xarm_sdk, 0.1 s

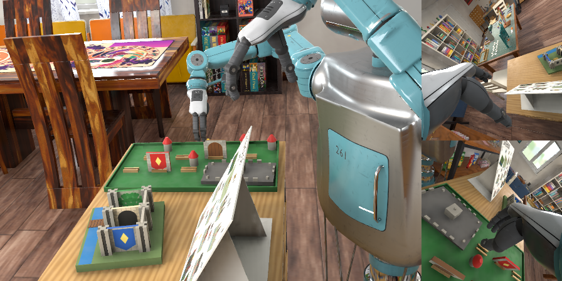R 282 -527 127, 0 1 -100, 55 83 1, 29, tips 15 25 125, 21 69 125, 4 69 125. L 433 99 474, 0 0 -100, -100 0 0, 96, tips 15 12 123, 21 -106 124, 4 -106 125. Base. Camera 859 812 734, -38 -84 -40, -89 44 -8
right.set_servo_cartesian([282.0, -526.8, 127.3, 179.6, 0.0, 146.5])
right.set_gripper_position(260)
right.move_thumb(15.4, 24.6, 124.6)
right.move_index(21.2, 69.2, 125.3)
right.move_middle(4.4, 68.8, 125.4)
left.set_servo_cartesian([433.4, 98.7, 474.3, 179.9, 0.0, -90.0])
left.set_gripper_position(850)
left.move_thumb(15.2, 12.0, 123.1)
left.move_index(21.2, -105.7, 124.2)
left.move_middle(4.1, -106.2, 125.3)
base.move(0.0, 0.0, 0.0)

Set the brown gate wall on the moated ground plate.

right.set_servo_cartesian([239.2, -562.8, 123.1, 180.1, -0.1, 146.1])
right.set_gripper_position(262)
right.move_thumb(15.2, 23.7, 125.0)
right.move_index(21.3, 70.0, 125.7)
right.move_middle(4.4, 68.9, 125.3)
left.set_servo_cartesian([433.4, 98.6, 474.5, 179.9, 0.1, -90.0])
base.move(-0.1, -0.2, 0.0)
